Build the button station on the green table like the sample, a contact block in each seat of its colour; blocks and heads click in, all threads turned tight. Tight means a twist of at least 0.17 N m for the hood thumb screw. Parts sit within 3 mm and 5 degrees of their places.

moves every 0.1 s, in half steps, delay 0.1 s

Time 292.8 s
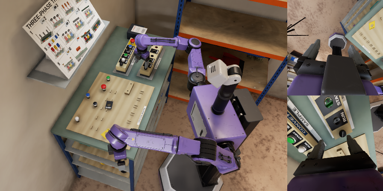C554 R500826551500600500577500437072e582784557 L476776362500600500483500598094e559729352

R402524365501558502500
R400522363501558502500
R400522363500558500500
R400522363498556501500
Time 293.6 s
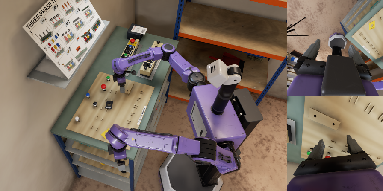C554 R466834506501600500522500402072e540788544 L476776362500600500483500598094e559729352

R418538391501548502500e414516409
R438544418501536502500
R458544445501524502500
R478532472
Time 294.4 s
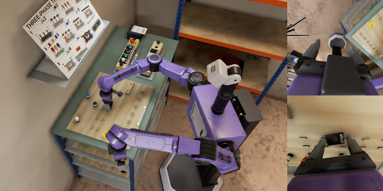C554 R449844483500600500488500401072e521792526 L476776362500600500483500598094e559729352

hold
hold
R500508500
R500516500
R500522500
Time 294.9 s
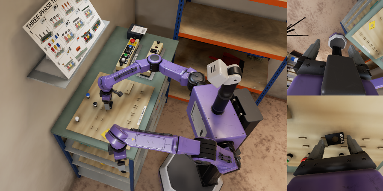C554 R449845483500600500488500401072e521792526 L476776362500600500483500598094e559729352

R500518500
hold
hold
hold
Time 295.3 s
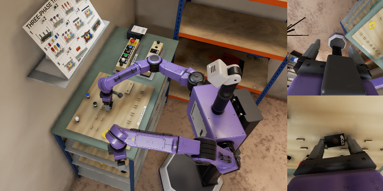C554 R449848483500600500488500401072e521793526 L476776362500600500483500598094e559729352

R500500500500500500479
hold
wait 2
R503496501
R507474508500498500500
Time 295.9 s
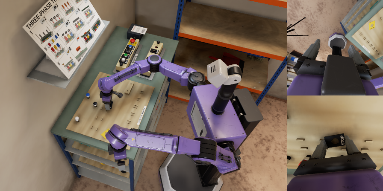C554 R449848483500600500488500401059e521793526 L476775362500600500483500598094e559729352

R515450520500492500500e514486521
R534430550500482500500e535480547
R555426580500470500500e555480568
R577438611502460499500e581482586
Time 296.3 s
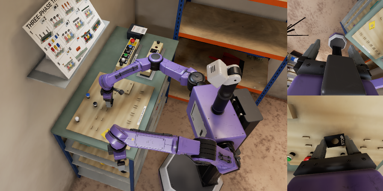C554 R451841486500600500492500400059e524791529 L476776362500600500483500598094e559729352

R589454628502452499500e600486592
R597468638502448499500e616488589
R599474639499448498500e623488580
R600478641501448497500
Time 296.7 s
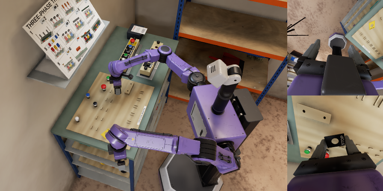C554 R465832506499600500517500401059e539788544 L476776362500600500483500598094e559729352

R600480641501448497500
R600482643501446497500
R600482643499446498500
R600482643499446498500
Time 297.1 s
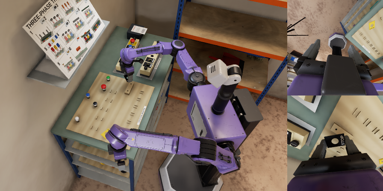C554 R481829529499600500546501411059e561786554 L476776362500600500483500598094e559729352

R600482641501448497500e614490511
R600480641502448499500
R600482641502448499500
R597484638502448499500
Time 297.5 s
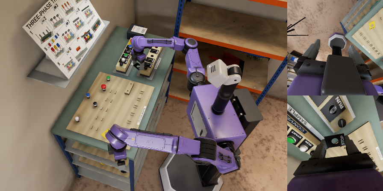C554 R498826552500600500571500429059e581785557 L476775362500600500483500598094e559729352

R592492631502450499500
R583504617500456500500
R571516600499464498500
R553530575501472497500
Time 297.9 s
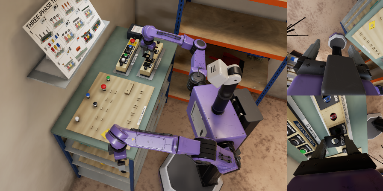C554 R514824574499600500588501453059e594787555 L477775362500600500483500598094e559729352

R537538551502480499500
R520534527
R509526514
hold
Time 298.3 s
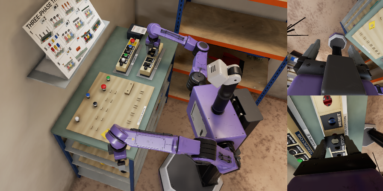C554 R521829585500600500594500465059e598790554 L476775362500600500483500598094e559729352

hold
hold
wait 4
R500512500
R502522499
